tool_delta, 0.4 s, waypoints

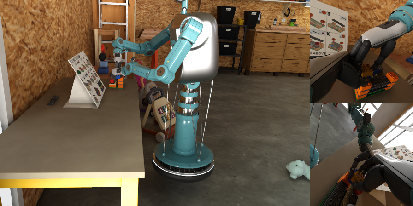R -240 387 1871, 0 100 0, 3 0 -100, 33, tips 15 24 124, 21 71 125, 4 72 126. L -240 412 1865, -3 57 82, 100 0 3, 26, tips 16 -28 124, 21 -68 125, 4 -69 125. Base. Camera 1223, 1 31 95, 100 -5 0

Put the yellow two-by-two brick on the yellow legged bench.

R499500501499501500480t501517496i499489498m500493499 L497500502500500500485t501476492i499515496m500506498 B500500500
